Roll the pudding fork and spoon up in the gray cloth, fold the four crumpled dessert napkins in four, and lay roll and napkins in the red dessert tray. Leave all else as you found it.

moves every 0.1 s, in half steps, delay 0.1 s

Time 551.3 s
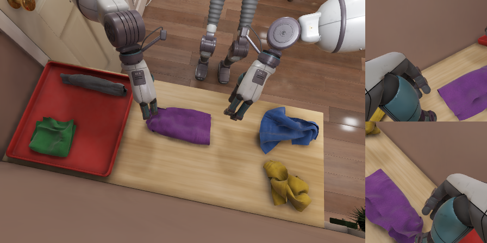C574 R475665314501600495516495401038t522528653i529587654m506587654e407611440 L546662312476596483527524593038t521471653i530413654m506413655e672572349

R528492490503528501500 L563484503504500494500e550478531
R530494489504528501500 L567488503504498494500e552480532
R533496490504528501500 L567492503504498494500e553480534
R530494489503530501500 L565488502504498494500e549478535
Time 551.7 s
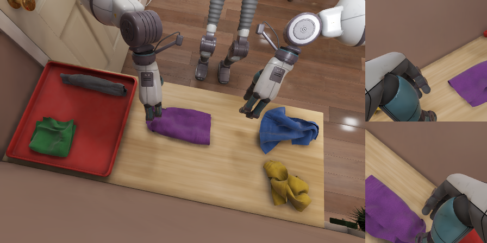C574 R481663312501600497496497400038t522528653i529587654m506587654e410613433 L559659313480597485527520594038t521471653i530413654m506413655e682568355

R531494491503530503500 L563490504505500492500
R533492490503530501500 L561488503505500492500
R533496490503530501500 L558494502504500494500e551504535
R530498489503530501500 L555496503504500494500e555522533
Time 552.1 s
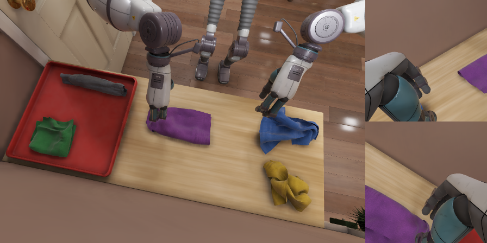C574 R487662311501600499475499403038t522528653i529587654m506587654e414616424 L572657314484598488528516595038t521471653i530413654m506413655e692564363

R530498489503530503500 L551502505504500494500
R528498490503530501500 L548502502504500494500
R527500492501528502500 L545502501504500494500
R525502493501528502500 L546504502504500494500e534510528
